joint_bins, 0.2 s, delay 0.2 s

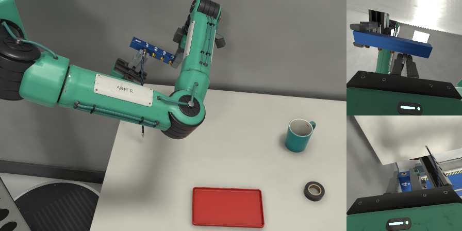R joints 59 35 -61 87 88 -102 93, 576 -180 268, -35 23 -91, -69 -72 8, 25. L joints 3 -9 -39 76 -3 64 95, 483 -129 307, 43 -33 84, -58 61 54, 12. Torso joints 887. Camera -46 -996 1214, 38 52 -77, 79 -61 -1

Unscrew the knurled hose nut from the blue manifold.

128 128 128 128 128 128 128 0 126 131 128 134 128 118 128 0 128
